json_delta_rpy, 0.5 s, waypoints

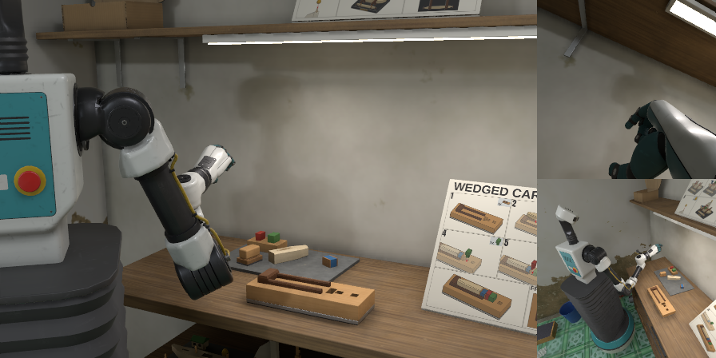R 542 -405 1057, 83 -40 -39, 23 -40 89, 38, tips 15 10 124, 15 83 126, 6 44 74, -10 40 66, -21 39 60. Base. Camera -1114 -220 1374, 96 -18 -21, -19 -98 -2

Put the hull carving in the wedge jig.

{"arm": {"position": {"x": -16.6, "y": -75.4, "z": -61.1}, "rotation": {"roll": 37.8, "pitch": -0.1, "yaw": -33.8}, "grip": 0.40, "thumb": {"thumb_x": 0.2, "thumb_y": 0.1, "thumb_z": 0.6}, "index": {"index_x": 0.0, "index_y": 0.2, "index_z": 0.0}, "middle": {"middle_x": 0.0, "middle_y": 0.0, "middle_z": 0.1}, "little": {"little_x": 0.2, "little_y": 0.0, "little_z": 0.1}}, "base": {"forward": 0.2, "left": 0.1, "turn_left": 0.0}}
